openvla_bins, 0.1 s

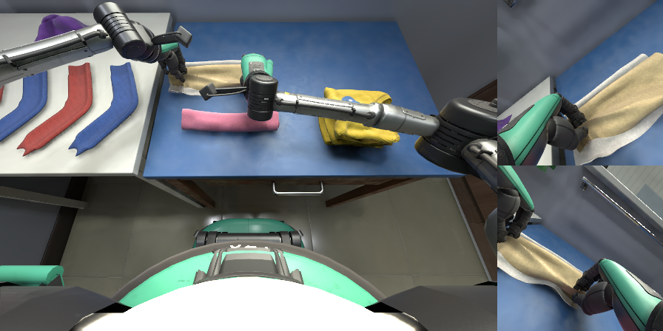R -3 -237 513, -6 -6 100, 0 -100 -6, 0, tips 16 38 124, 20 53 126, 5 52 125, -13 53 122, -29 56 110. L -200 -267 533, 5 34 94, 0 94 -34, 1, tips 17 -39 123, 22 -54 126, 5 -56 126, -13 -53 122, -29 -55 110. Base. Head 0 56. Camera 1177, 0 -35 -93

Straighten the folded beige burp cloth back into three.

128 129 128 128 128 128 90 128 126 127 128 131 127 128 127 126 129 127 128 128 128 128 128 130 128 129 127 129 88 128 130 128 128 126 128 127 124 128 128 129 128 129 129 128 128 128 128 128 128
